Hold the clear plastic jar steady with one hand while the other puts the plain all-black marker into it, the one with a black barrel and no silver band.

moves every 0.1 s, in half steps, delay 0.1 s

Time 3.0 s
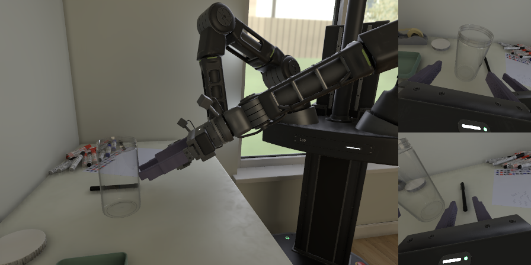C514 R457576418411543483481500598040e514464450 L472556386412548498500503600110e604482365

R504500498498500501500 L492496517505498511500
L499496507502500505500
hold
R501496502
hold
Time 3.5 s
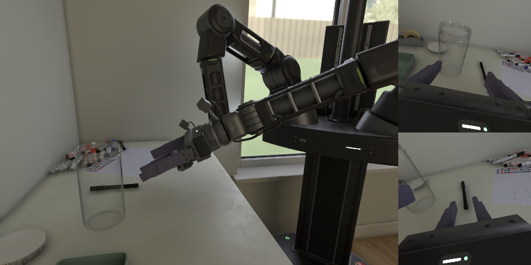C514 R458576418411542483481500598040e513465449 L470555389409542498498500600110e604491363

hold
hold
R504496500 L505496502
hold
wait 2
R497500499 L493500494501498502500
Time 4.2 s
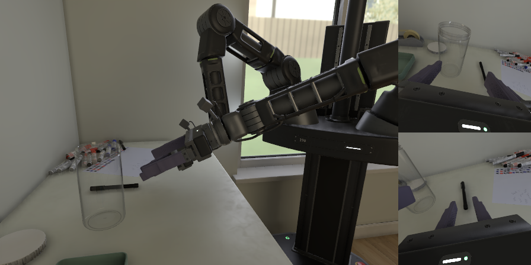C514 R458576418411542483481500598040e513465449 L470555389409542498498500600110e604490363

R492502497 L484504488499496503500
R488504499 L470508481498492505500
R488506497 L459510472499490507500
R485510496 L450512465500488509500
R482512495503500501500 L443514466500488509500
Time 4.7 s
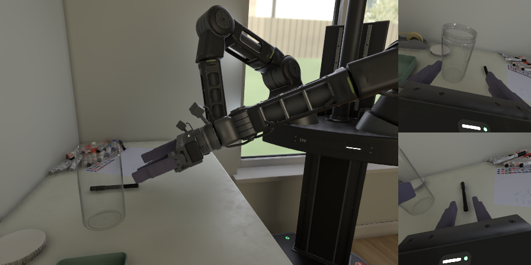C514 R455577417411542483481500598040e513466449 L463557384408539493493500600110e600496366

R485512496 L441518469501490506500
R490512498 L441518476500492504500
R491510500 L450516485
R494508501 L460514489499498503500
R496506500 L471510493
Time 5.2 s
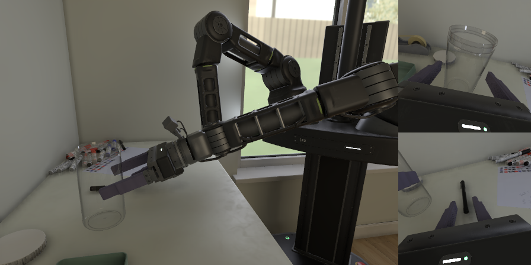C514 R451581416411542483481499598040e511470447 L447562377407535486485500599110e590509381

R497504499 L481504497
R500502500 L492496501
hold
hold
R502496499498500501470 L504498500500500500481
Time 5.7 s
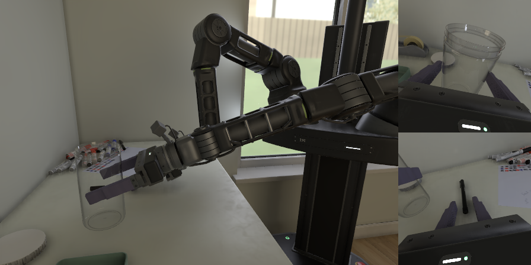C514 R450583416411542483481499598040e511471447 L442564376407534486485500599110e585514392

hold
R503498501500500500500
L504498500
hold
hold
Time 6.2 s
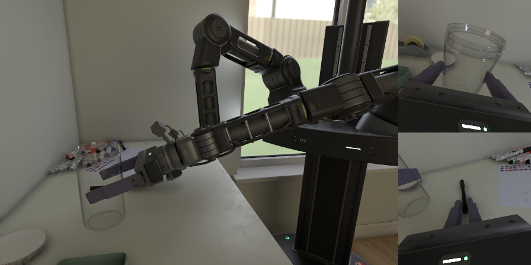C514 R450583416411542483481500598013e510472447 L442564376407534486485500599099e585514392

hold
hold
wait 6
R509486500501500497500
R519470498
R531452497501500493500
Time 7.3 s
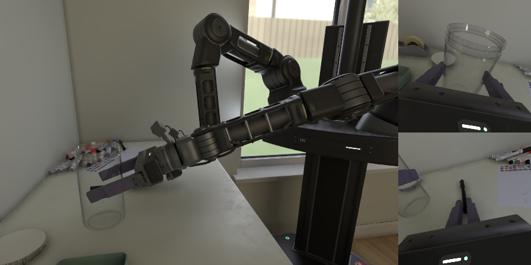C514 R451581416411543483481499598013e512468448 L442564376407534486485500599093e585514392

R540436498502500490500 L507496501
R549420496501500488500 L510486502
R555412496501502487500 L516476502
R559408494502502486500 L531466510500502500500
R557408497502500486500 L548466520500504500500
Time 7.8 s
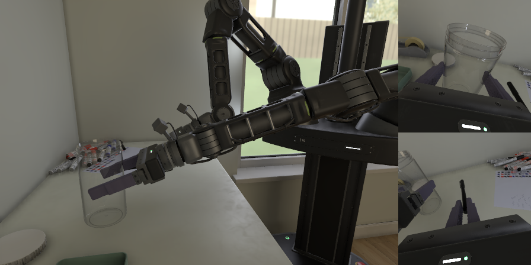C514 R461564415416551484481500598013e522450457 L443562376407534486485500599093e587511388

R557408497502500486500 L567474529500506500500
R557408497502502486500 L582484538500510500500
R557408495502502486500 L588492542501512502500
R559408494502500486500 L587498543501510502500e550488441
R558410492504500483500 L577506541500510500500
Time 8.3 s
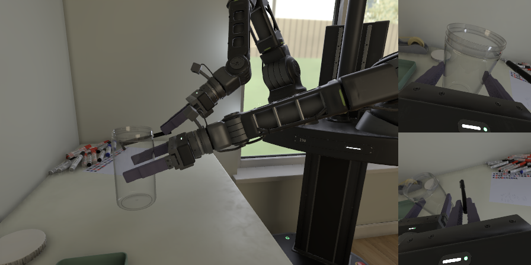C514 R477539414423562486482500598013e543431476 L462557385406534492491500600093e600502366

R559412485503502481500 L566514536500510500500
R560424467505502476500 L544526525
R562440451506500469500 L520532515500504500500
R553462442505500467500 L506528508
R541482440505500472500 L501518502
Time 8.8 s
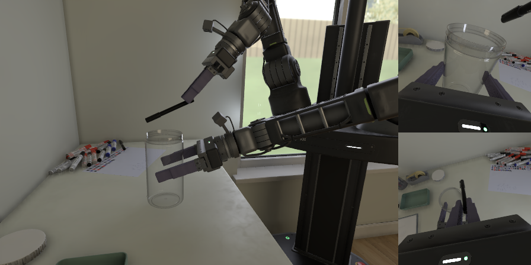C514 R493518407437577489482500598013e555427488 L476562393406534498498500600093e608504358

R529494452504500479500 L500508500
R518498470502500486500
R509498485501500493500
hold
R503498501
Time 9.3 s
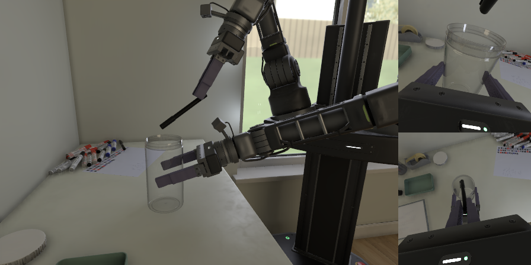C514 R499516396452587492483499598013e550428480 L475564393406534498498500600093e608506359

hold
hold
R497504499500500496500
R493514499500500491500
R484524498501500487500
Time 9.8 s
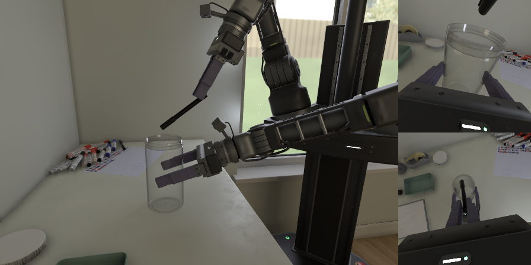C514 R499517396454589492483500598013e549428479 L476564393406534498498500600093e608506359

R479532496503500481500
R474536496503500477500
R472538497503500477500
R472536497502500475500
R474534496504500474500
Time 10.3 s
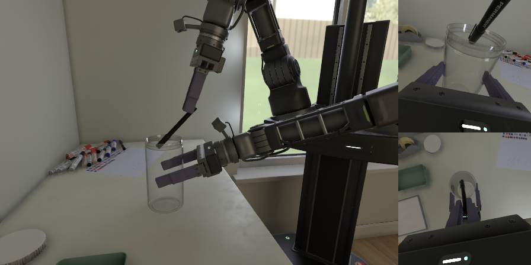C514 R492526395470595495483500599013e543430473 L476564393406534498498500600093e608506358

R474532496504500474500
R476532495502500475500
R476534495503500477500
R479538496504500479500
R483550496504500483500
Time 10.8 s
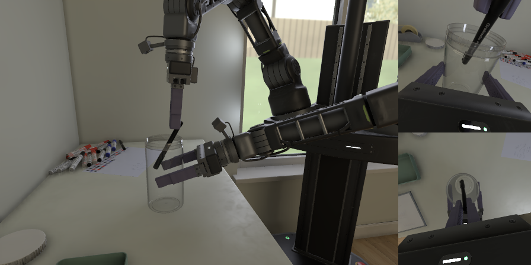C514 R485535394495600498483501599013e532438462 L476564393406534498498500600093e608506358

R488562499501500488500e457546477
R493564499501500493500e459546492
R496558502500500496500e462540499
R500546500e470530502
R502532499
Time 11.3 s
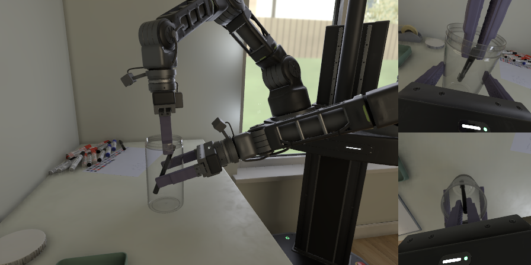C514 R481553394507600501483500599013e519451458 L476564393406534498498500600093e608506358

R504520498
R503512501500500500510
R503506501
hold
R503500501
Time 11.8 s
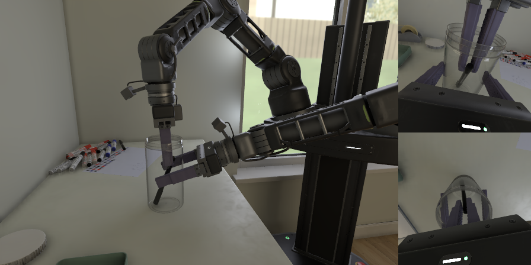C514 R481558393507600501483501599015e518453457 L476564393406534498498500600093e608506358

hold
hold
hold
hold
R502484499499500503500
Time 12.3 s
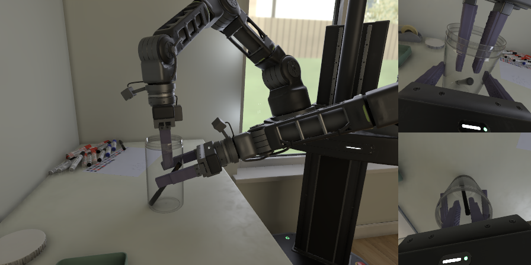C514 R481558393507600501483501599023e518453457 L476564393406534498498500600093e608506358

R502466499498500505500
R499444498494500507500
R497426499491498510540
R497412503489496516540
R497410508489494520540 L503498501
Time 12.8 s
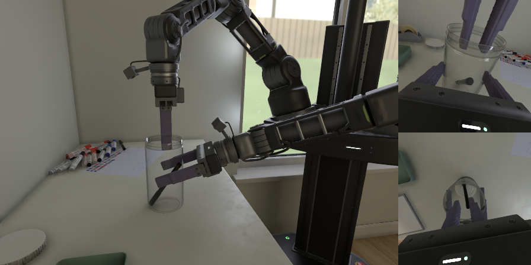C514 R480545393500600495482504598023e523447462 L475564393406534498498500600093e608506358

R491424519492492526540 L504486500
R486440528491488530540 L502472499
R485450535492486532540 L485464491500496500500
R486458537492486532540 L464466483500494500500
R485460535492486532540 L437476475500490500500
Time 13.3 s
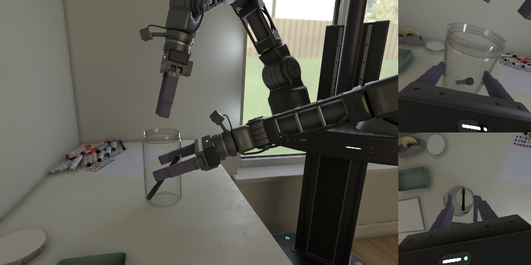C514 R476526401472595484469507595064e541432478 L472558391406534496496500600093e606502360

R485460535492484532540 L419490470500488500500
R484458538492484532537 L412502469500488500500
R486458537492486532500 L415510470500488500500
R488460532493488529500 L434520479500492500500
R491466528493490525500 L459530485500494500500
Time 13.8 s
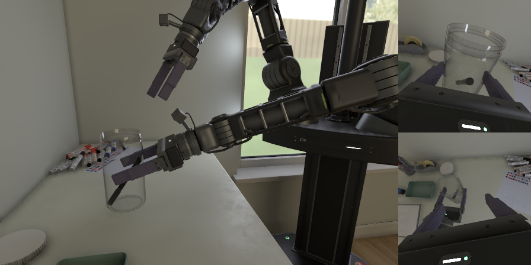C514 R472516409450582472455503589104e554428488 L450559384407535488487500599093e593505375

R495474519495492519500 L479528492
R499484512497494512500 L492520497498498501517
R501492506 L499510498
R502496504501500502500 L502504499500500500500
hold
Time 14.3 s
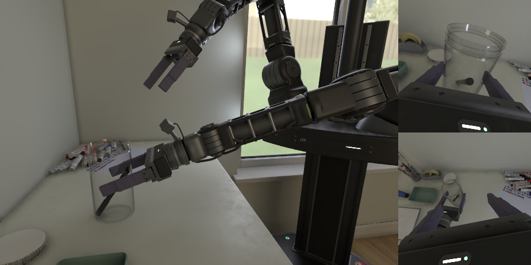C514 R470511413442575466450500587110e563427493 L445564382407534485485500599093e588512385

R502498499
hold
L504496500
hold
hold
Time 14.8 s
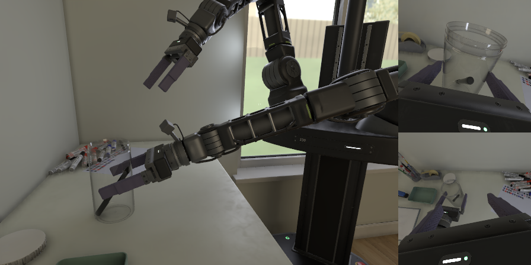C514 R470511413442575467450500587110e563427493 L446565382407535486485500599110e588512385

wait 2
L512494501
L526486504
L542478506
L558470507
L572460510e541450434
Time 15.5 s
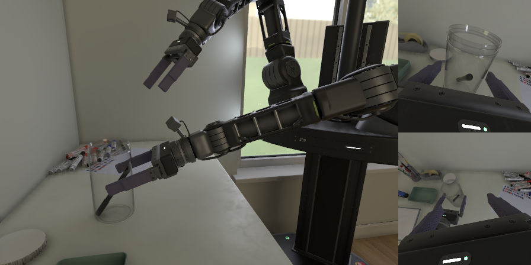C514 R470511413442575467450500587110e563427493 L452562383407535485485500599110e594506374

L580454513
L580448513
L575442511
L561444510
L550450509
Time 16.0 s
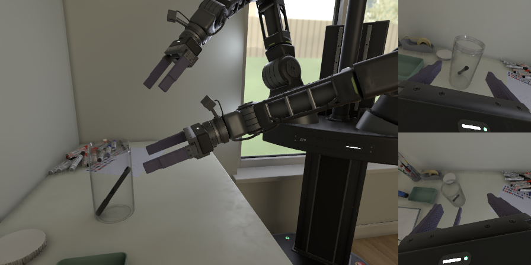C514 R470511413442575467450500587110e563426492 L471550386407534485485500599110e605494362

L536462506
L523472503
L512486503
L503494503
hold
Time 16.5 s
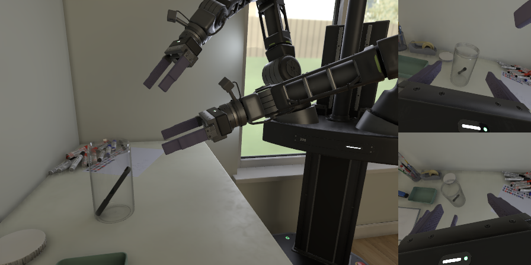C514 R470511413442575467450500587110e563426492 L479541387407535486485500599110e611486358

hold
hold
hold
hold
L502498499
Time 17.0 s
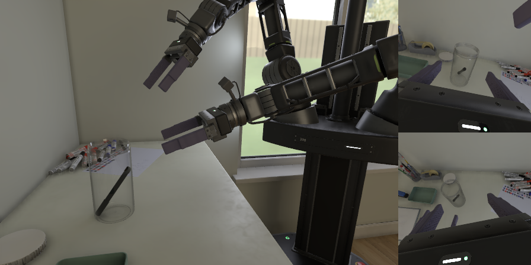C514 R470511413442575467450500587110e563426492 L479541388407535486485500599110e610486358

hold
hold
hold
hold
hold
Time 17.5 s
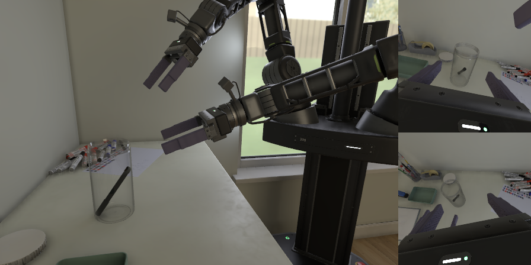C514 R470511413442575467450500587110e563426492 L479541387407535486485500599110e610486358

done
